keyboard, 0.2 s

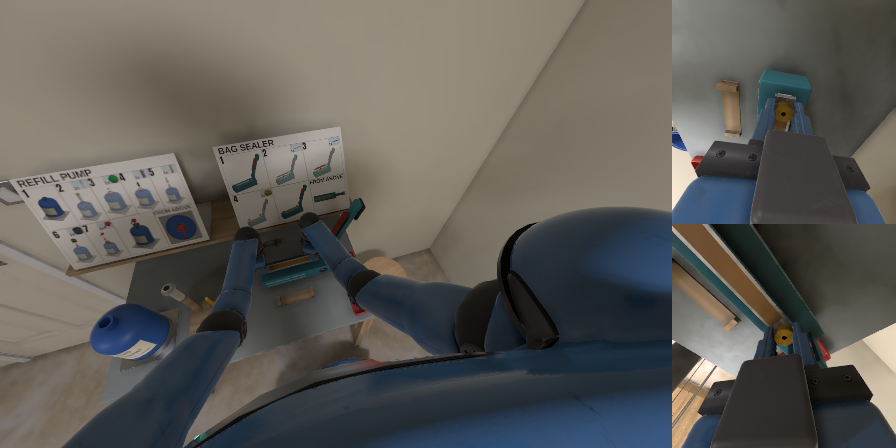R -91 855 477, 0 100 0, 19 0 98, 26. L -293 855 417, 0 100 0, -28 0 96, 26. Base. Camera 968, 0 80 60, 100 0 0

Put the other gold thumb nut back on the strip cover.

R> x10 L> f1 w1 x10
